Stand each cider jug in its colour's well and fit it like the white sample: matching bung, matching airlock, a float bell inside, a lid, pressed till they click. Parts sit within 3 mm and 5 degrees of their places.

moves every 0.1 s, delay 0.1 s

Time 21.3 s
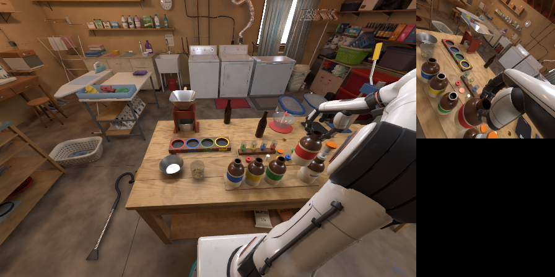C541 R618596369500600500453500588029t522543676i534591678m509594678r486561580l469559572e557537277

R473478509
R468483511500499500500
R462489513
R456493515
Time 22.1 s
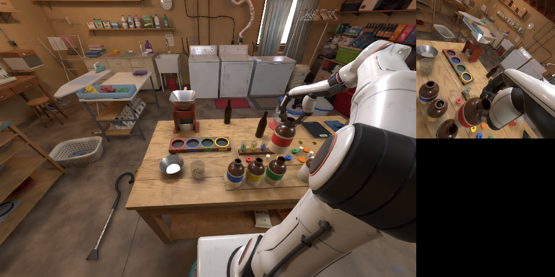C541 R586589381500600499452501588029t522543676i534591678m509594678r486561580l469559572e544534271

R448507518
R448507519501499501500
R449506519
R449506519t502535486
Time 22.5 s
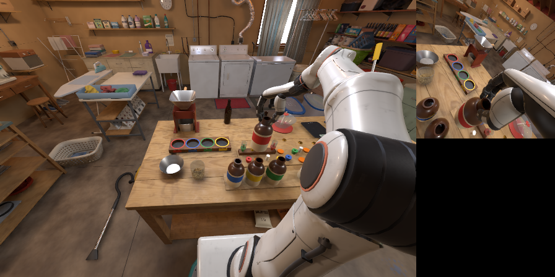C541 R566593389500600498451502587029t522543676i534591678m509594678r486561580l469559572e542534270

R448506518502499501500
R449506518
R449506518
R449507519501499501500
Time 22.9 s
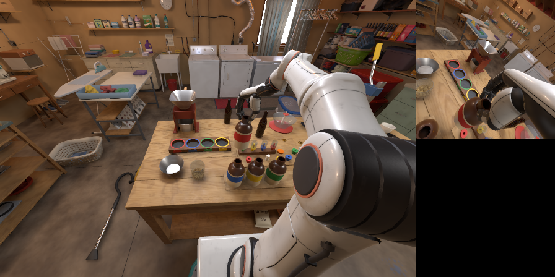C541 R541597398500600499450501586029t522543676i534591678m509595678r486561580l469559572e539534272

R450507519
R450507519502499501500
R450506518
R450506518
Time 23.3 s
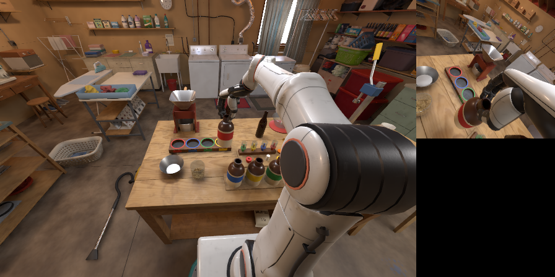C541 R521601406500600498449502586029t522543676i534592678m509595678r486561580l469559572e538534277

R449506519501499500500
R449507519
R450507519502499501500
R450506519
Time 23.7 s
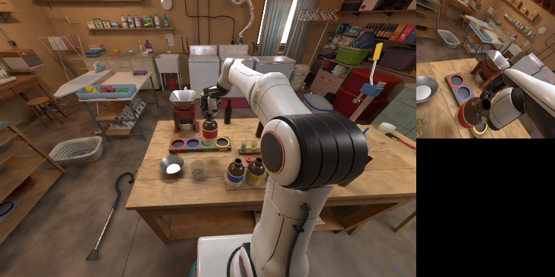C541 R496606415501600498448502585029t522543676i534592678m509595678r486561580l469559572e533538289

R450505519
R450506520501499501500
R450507520
R451507520502499501500
